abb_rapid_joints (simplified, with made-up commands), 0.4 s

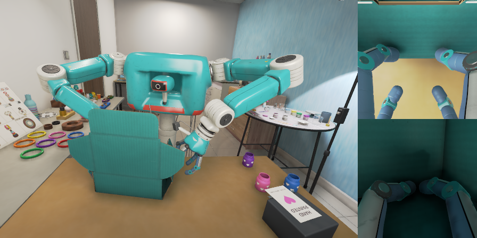R joints 71 43 -93 105 -135 55 -46, 478 -130 19, 40 16 -90, 71 -67 20, 12, tips 0 -12 122, 12 0 122, 0 14 123, -14 0 122. L joints 83 58 -98 106 -75 38 -79, 438 144 101, 2 -47 -88, -67 -66 34, 59, tips 0 36 123, 36 0 123, 0 -36 123, -36 0 123. Torso joints 433. Base. Camera 919 182 425, -94 -11 -32, -14 99 6
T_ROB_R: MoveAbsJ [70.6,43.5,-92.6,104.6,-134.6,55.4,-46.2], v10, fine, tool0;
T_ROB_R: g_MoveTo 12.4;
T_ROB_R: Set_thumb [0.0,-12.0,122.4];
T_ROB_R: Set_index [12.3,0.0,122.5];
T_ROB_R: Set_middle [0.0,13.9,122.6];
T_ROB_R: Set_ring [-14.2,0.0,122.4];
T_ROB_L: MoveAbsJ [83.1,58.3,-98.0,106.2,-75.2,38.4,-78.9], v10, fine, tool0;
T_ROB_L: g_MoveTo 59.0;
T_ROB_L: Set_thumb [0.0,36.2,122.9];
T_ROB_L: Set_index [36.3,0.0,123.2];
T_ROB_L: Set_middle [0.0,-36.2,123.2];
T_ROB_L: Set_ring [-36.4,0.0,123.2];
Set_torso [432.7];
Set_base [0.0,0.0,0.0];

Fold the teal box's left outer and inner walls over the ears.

T_ROB_R: MoveAbsJ [69.4,42.9,-93.1,103.8,-137.0,54.8,-45.4], v20, fine, tool0;
T_ROB_R: g_MoveTo 0.0;
T_ROB_R: Set_thumb [0.0,-4.9,118.9];
T_ROB_R: Set_index [1.0,0.0,116.5];
T_ROB_R: Set_middle [0.0,1.0,116.2];
T_ROB_R: Set_ring [-2.0,0.0,116.6];
T_ROB_L: MoveAbsJ [89.2,45.0,-101.0,101.1,-81.4,43.0,-64.3], v150, fine, tool0;
T_ROB_L: g_MoveTo 59.6;
T_ROB_L: Set_thumb [0.0,36.8,122.9];
T_ROB_L: Set_index [36.7,0.0,123.1];
T_ROB_L: Set_middle [0.0,-36.4,123.1];
T_ROB_L: Set_ring [-36.7,0.0,123.1];
